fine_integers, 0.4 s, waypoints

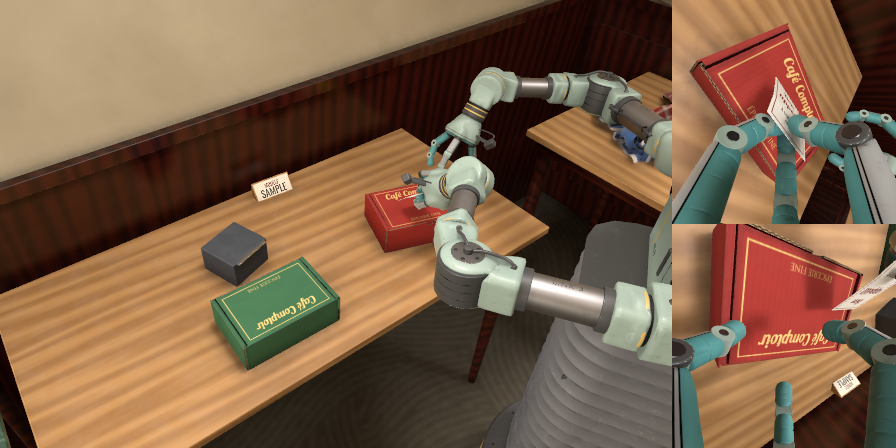R 580 -306 929, 25 49 -83, 84 32 44, 76, tips 0 -46 147, 40 23 146, -40 23 146. L 589 -153 949, 51 -49 -71, 55 -45 70, 0, tips 0 12 145, 6 0 146, -5 0 146. Base. Camera 345 884 1796, 31 -68 -67, -91 -42 0
57981,-30586,92896,-15635,-25150,-8876,7650,0,-4643,14661,4028,2323,14639,-3982,2266,14624,58897,-15257,94915,21744,9894,3602,0,0,1227,14476,590,-34,14585,-491,1,14594,0,0,0

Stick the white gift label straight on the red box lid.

59129,-33038,92863,-16704,-24293,-9049,7730,0,-4697,14663,4065,2333,14642,-4009,2294,14627,60798,-23217,93635,21893,8071,3584,164,0,555,14156,-841,462,13742,1007,600,13680,-11,-15,6
